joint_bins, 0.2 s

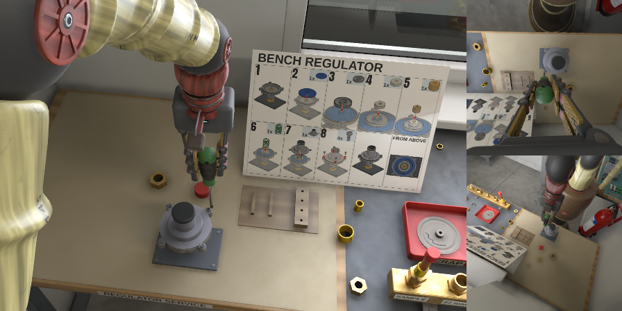R joints 13 -2 33 106 0 43 -13, 479 -102 252, 1 0 -100, -1 100 0, 30. Torso joints 257. Camera -37 -179 950, 61 4 -79, 7 -100 1

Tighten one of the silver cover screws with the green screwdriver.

128 127 128 129 129 128 218 41 128
